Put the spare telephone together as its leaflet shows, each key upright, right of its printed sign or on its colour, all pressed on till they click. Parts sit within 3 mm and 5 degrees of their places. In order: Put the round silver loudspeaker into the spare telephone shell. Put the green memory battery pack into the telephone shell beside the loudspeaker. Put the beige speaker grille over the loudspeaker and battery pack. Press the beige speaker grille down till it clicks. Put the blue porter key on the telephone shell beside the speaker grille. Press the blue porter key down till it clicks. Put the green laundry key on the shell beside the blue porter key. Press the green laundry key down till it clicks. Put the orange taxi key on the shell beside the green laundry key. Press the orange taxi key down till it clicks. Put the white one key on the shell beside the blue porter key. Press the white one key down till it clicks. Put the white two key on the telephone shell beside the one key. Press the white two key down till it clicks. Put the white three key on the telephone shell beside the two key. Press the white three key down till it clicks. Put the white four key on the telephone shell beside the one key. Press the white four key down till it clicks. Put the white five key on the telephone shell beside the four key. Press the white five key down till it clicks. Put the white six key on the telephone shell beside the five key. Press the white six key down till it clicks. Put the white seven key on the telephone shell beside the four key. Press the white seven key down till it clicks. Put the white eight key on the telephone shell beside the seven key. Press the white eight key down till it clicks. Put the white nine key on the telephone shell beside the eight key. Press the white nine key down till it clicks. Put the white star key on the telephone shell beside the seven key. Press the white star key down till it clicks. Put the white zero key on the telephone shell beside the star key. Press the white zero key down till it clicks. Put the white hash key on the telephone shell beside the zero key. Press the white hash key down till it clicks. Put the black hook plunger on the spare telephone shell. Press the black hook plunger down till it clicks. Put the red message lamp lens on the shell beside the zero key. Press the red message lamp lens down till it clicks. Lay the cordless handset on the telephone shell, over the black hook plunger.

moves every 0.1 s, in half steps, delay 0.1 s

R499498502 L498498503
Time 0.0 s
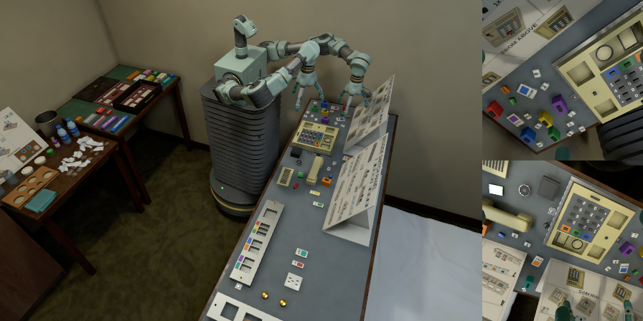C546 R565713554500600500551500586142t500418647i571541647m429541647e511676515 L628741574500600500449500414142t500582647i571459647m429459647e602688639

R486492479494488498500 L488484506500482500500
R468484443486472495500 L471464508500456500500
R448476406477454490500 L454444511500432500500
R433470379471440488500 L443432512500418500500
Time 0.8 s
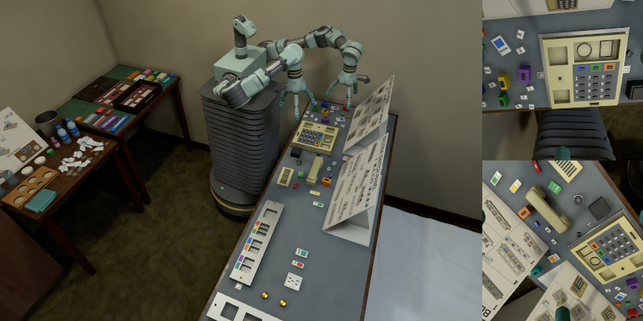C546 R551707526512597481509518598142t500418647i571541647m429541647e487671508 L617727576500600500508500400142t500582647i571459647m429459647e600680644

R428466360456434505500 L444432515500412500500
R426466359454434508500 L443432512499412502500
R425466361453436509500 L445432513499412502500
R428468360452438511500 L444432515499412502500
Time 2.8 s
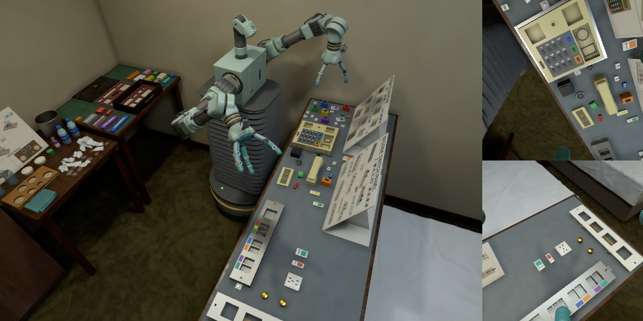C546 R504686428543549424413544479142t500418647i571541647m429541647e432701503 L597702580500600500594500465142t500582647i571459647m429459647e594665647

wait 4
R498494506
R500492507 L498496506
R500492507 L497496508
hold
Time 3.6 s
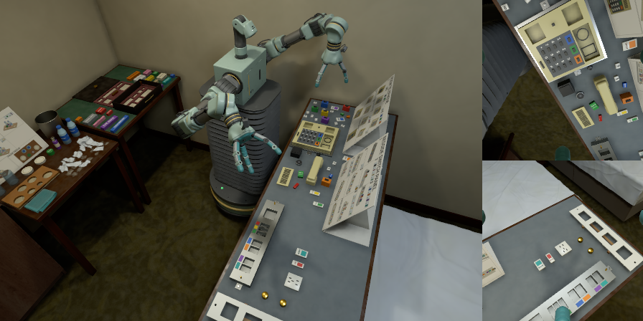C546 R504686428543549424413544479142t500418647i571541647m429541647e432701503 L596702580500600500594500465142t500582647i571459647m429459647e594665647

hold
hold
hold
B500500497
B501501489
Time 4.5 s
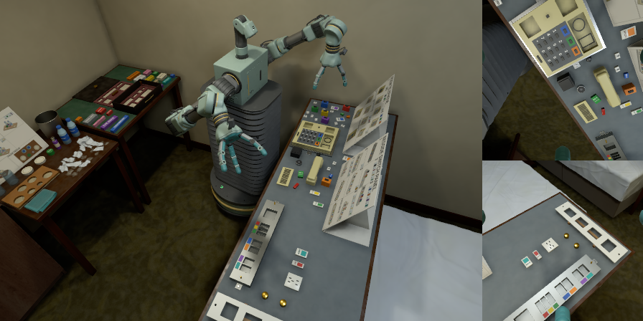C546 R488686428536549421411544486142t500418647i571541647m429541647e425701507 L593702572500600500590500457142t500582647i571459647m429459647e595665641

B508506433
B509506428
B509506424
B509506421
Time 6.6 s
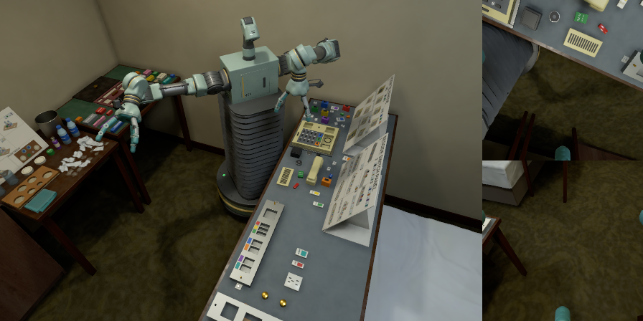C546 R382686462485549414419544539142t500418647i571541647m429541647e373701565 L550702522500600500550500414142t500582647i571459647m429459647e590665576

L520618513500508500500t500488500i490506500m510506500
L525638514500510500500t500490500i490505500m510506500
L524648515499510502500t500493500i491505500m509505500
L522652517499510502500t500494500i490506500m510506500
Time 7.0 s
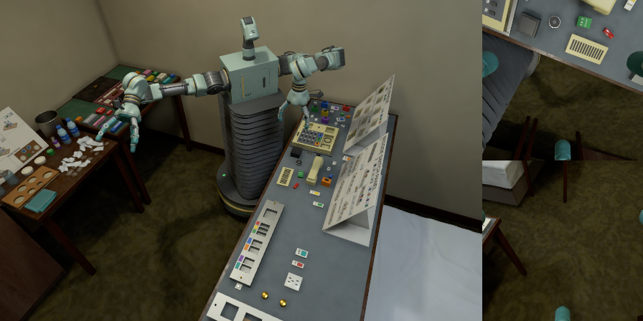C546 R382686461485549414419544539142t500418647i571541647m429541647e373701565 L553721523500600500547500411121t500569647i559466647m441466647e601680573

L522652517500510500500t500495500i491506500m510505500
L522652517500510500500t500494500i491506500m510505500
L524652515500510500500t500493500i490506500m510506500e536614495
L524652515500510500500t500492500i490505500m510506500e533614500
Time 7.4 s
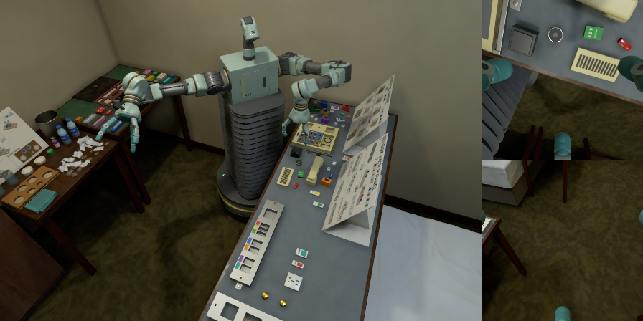C546 R382686462485549414419544539142t500418647i571541647m429541647e373701565 L556743525500600500542500409101t500562647i549472647m451472647e608693572

L521652516500510500500t500492500i490505500m510506500e526610502
L518646513500510500500t500492500i490506500m510506500
L513632510500508500500t500492500i490506500m511506500
L507610508499506502500t500491500i489506500m511506500
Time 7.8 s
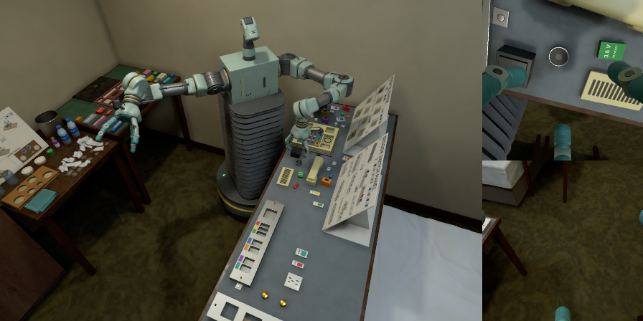C546 R382686462485549414419544539142t500418647i571541647m429541647e373701565 L559769527500600500537500407076t500552647i537478647m463479647e613711573

L504572505t500489500i491505500m505503500
L502536504t500488500i495503500m505503500
Lt500487500i497502500
L502500504500500500500t500496499i494503498m506504498
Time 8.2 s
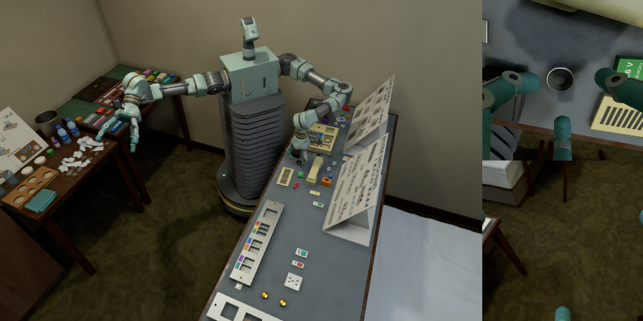C546 R382686461485549414419544539142t500418647i571541647m429541647e373701565 L560783527500600500534500406052t500540647i527484647m472484647e614720573

Lt500487495i482511492m518511492
Lt500497499i497502499m503502499
L502498501t500489497i491505496m509505496
Lt500504502i508495503m493496503
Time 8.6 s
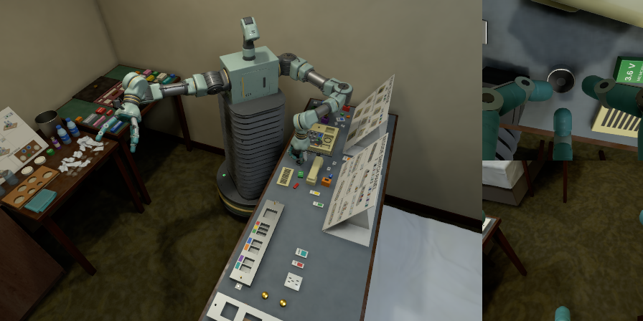C546 R382686462485549414419544539142t500418647i571541647m429541647e373701565 L560784527500600500534500406028t500528645i517491643m483490643e614720573

Lt500502502i508495503m492495503
hold
hold
hold
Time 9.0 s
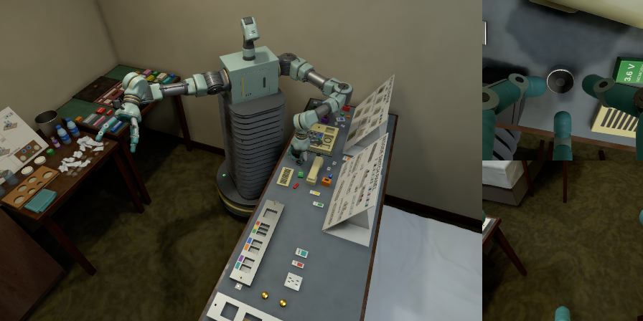C546 R382686462485549414419544539142t500418647i571541647m429541647e373701565 L560784527500600500534500406040t500529646i524486646m476486646e614720573

hold
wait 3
L502514504
L504530505
L504538505
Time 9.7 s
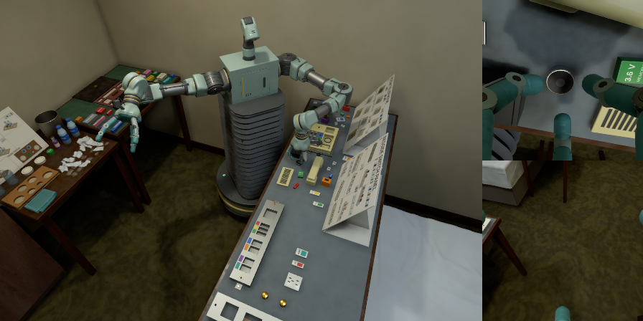C546 R382686462485549414419544539142t500418647i571541647m429541647e373701565 L560786527500600500534500406041t500529647i525486646m475485646e614722573

L504534505
L502526504
L500522503
L502514501
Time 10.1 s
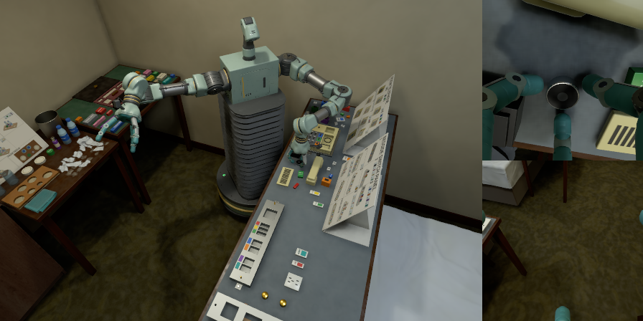C546 R382686462485549414419544539142t500418647i571541647m429541647e373701565 L561791528500600500534500406041t500529647i525486646m475485646e614725574

hold
hold
L500506503
hold
hold
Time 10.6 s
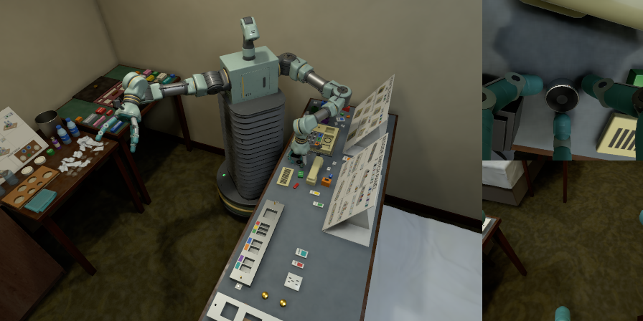C546 R382686462485549414419544539142t500418647i571541647m429541647e373701565 L560791528500600500535500406041t500529646i525485646m475485646e614725574

L500500503i501500501m499501501
L500494503
hold
L500494503
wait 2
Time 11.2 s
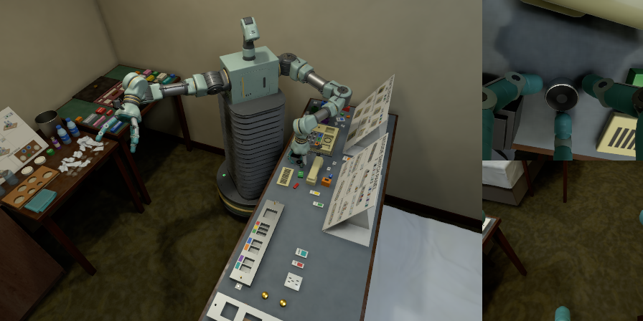C546 R382686461485549414419544539142t500418647i571541647m429541647e373701565 L560791528500600500534500406042t500529647i526485647m474486647e614725574

Li500500499
Lt500496500i495503499m505502499
Lt500488500i489506499m512506499
Lt500488500i490506500
Lt500490500i491505500m509505500
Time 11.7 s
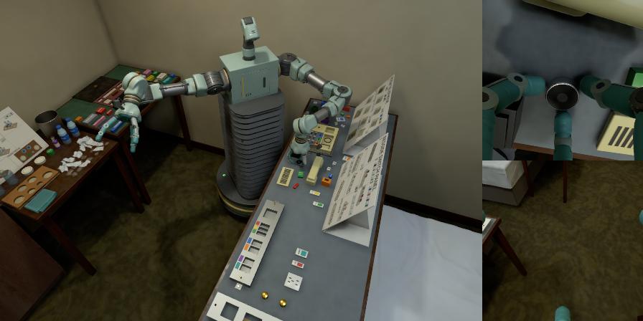C546 R382686462485549414419544539142t500418647i571541647m429541647e373701565 L560791528500600500534500406033t500524647i522488646m479488647e614725574

Lt500499498i497502498m503502498
Lt500496496i493505495m507504495
Lt500493495i490506493m510506493
L502498501
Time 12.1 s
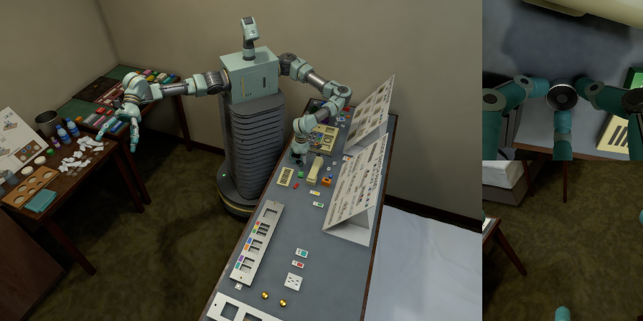C546 R382686462485549414419544539142t500418647i571541647m429541647e373701565 L560791528500600500534500406027t500522646i519489646m482490646e614725574

Li491505496m509505496
Lm508505496
hold
hold
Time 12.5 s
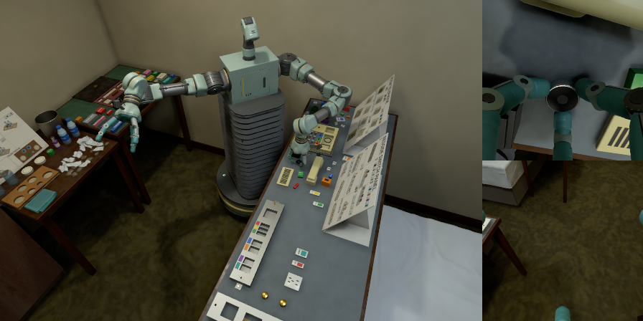C546 R382686462485549414419544539142t500418647i571541647m429541647e373701565 L560791528500600500534500406026t500521646i519489646m482490646e614725574

L500486503
L500470503
L502436504501502498500
L508408509504508498500
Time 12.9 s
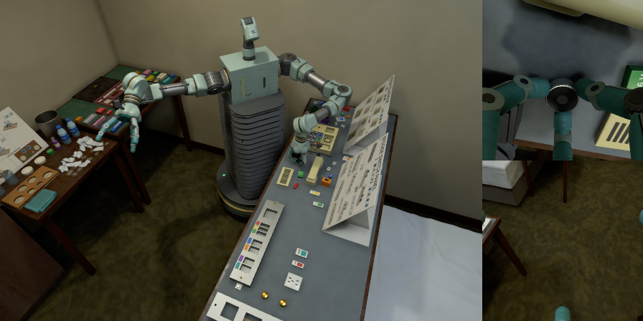C546 R382686461485549414419544539142t500418647i571541647m429541647e373701565 L560788527500600500534500406026t500521646i519489646m482490646e614724574

L539402534514524495500
L573418563520540493500
L603448585528552493500
L618472599532556494500
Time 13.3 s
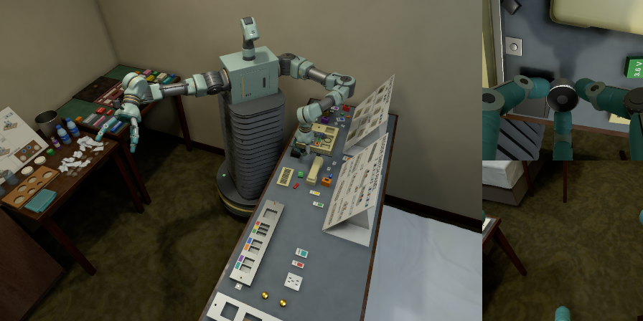C546 R382686462485549414419544539142t500418647i571541647m429541647e373701565 L570773535504600509517508402026t500521646i519489646m482490646e619710578

L625488604535558496500
L623496606537558498500
L622504604537558500500
L615516599536554502500
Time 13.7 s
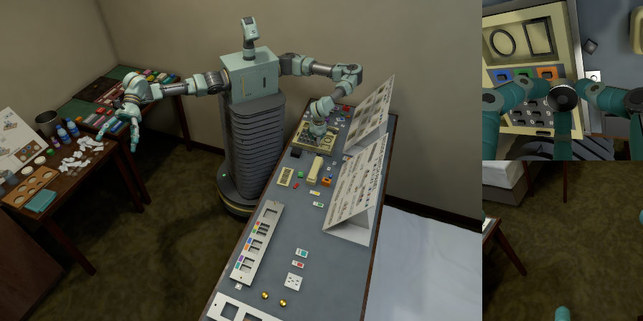C546 R382686462485549414419544539142t500418647i571541647m429541647e373701565 L590772552512596526485527405026t500521646i519489646m482490646e628703590

L596536582533546502500
L570550560528538503500
L541542536
L520524517509514502500
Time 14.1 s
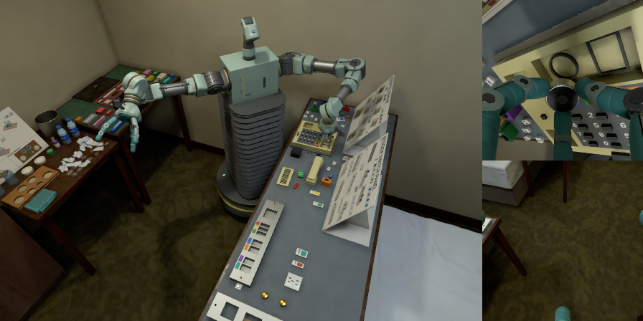C546 R382686462485549414419544539142t500418647i571541647m429541647e373701565 L603778563517591537465540416026t500521646i519489646m482490646e632702596

hold
hold
hold
hold
L502512504
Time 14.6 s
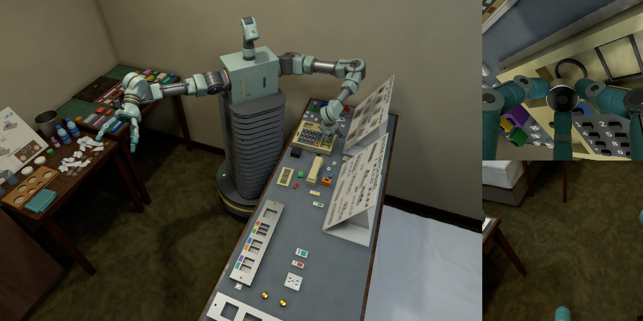C546 R382686462485549414419544539142t500418647i571541647m429541647e373701565 L604780565518591538461542418026t500521646i519489646m482490646e633703596

L502524507
L502530507
L502526504
L502520504
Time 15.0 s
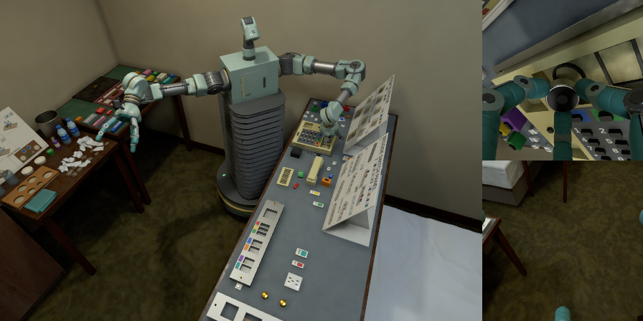C546 R382686462485549414419544539142t500418647i571541647m429541647e373701565 L604783565518591539461542418026t500521646i519489646m482490646e633705596

L500514503
L499508502
L498504499
hold
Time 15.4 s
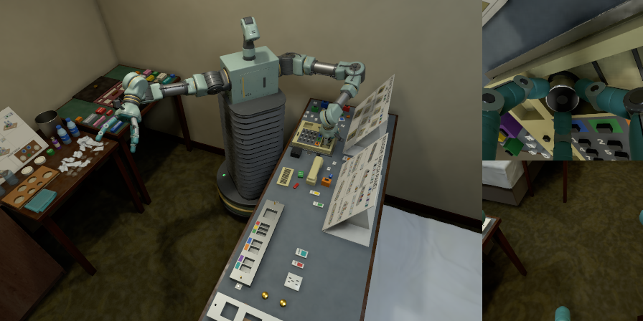C546 R382686462485549414419544539142t500418647i571541647m429541647e373701565 L604786565518591538461542418026t500521646i519489646m482489646e633707596

hold
Li491507495
hold
hold
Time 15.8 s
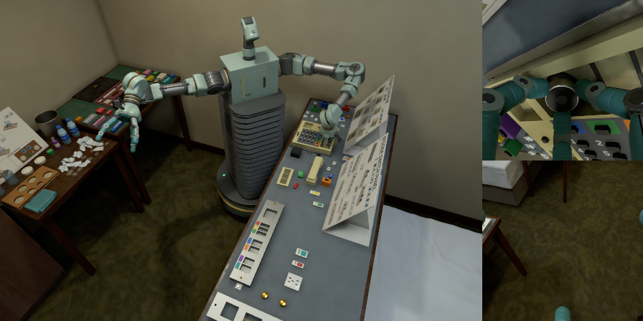C546 R382686462485549414419544539142t500418647i571541647m429541647e373701565 L604786565518591538461542418026t500521646i519489646m482489646e633707595

Lt500497499i495503498m504503498
Lt500500501i500500501m500501500
Lt500502500i501499500m499499500
Lt500503500i502499500m497499500
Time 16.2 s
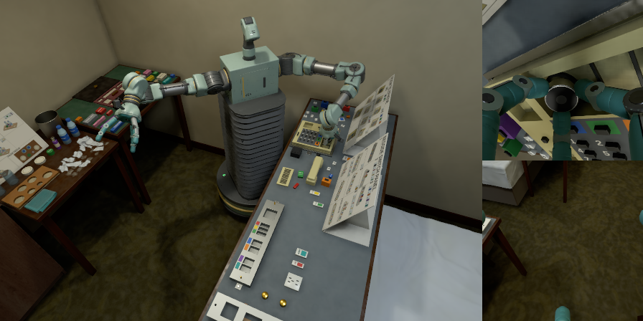C546 R382686462485549414419544539142t500418647i571541647m429541647e373701565 L604786565518591538461542418027t500521646i520488646m482488646e633707595

hold
Lt500503500
Lt500503501i503499501
Lt500504501m496499501
